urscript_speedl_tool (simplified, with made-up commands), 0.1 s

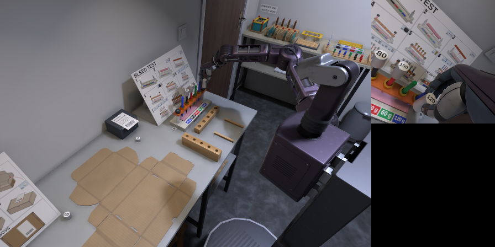R 118 638 1014, 0 100 0, -71 1 70, 15, tips 13 25 104, 20 53 105, 5 53 105, -9 35 47, -18 35 43. Base. Camera 843, 2 69 73, 100 -3 0

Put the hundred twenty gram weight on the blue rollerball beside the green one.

speedl(in_tool([-0.024, 0.104, -0.107, 0.00, -0.01, 0.16]), a=5)
rq_move(252)
set_thumb([0.000, 0.000, 0.000])
set_index([0.000, 0.000, 0.000])
set_middle([0.000, 0.000, 0.000])
set_ring([0.000, 0.000, 0.000])
set_little([0.000, 0.000, 0.000])
set_base([0.000, 0.000, 0.00])
